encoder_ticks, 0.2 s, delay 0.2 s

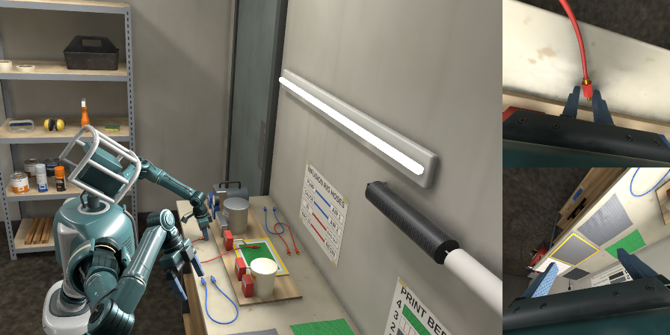R joints 157 78 -111 136 -78 112 -94, 306 -344 326, 39 -27 -88, 56 83 -1, 110. L joints 101 65 -123 95 85 -56 34, 494 386 16, 21 0 -98, -2 100 0, 24. Torso joints 384. Base. Camera 133 -1362 1137, 28 88 -39, 96 -28 7
3830,2938,790,3597,1165,3321,981,110,3196,2782,650,3133,3020,1409,2431,24,384,0,0,2048

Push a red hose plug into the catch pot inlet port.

3830,2938,790,3597,1165,3321,981,110,3196,2836,642,3210,2913,1462,2501,24,384,0,0,2048
